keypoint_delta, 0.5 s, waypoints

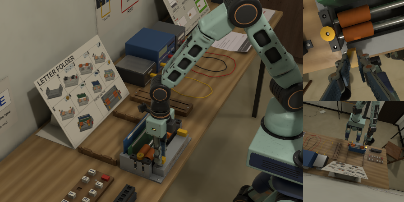R 28 1056 1144, 0 100 -1, 46 0 89, 17. Base. Camera 1150, 0 58 81, 100 0 0

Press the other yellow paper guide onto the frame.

R501515503507500513491500484 B500500500
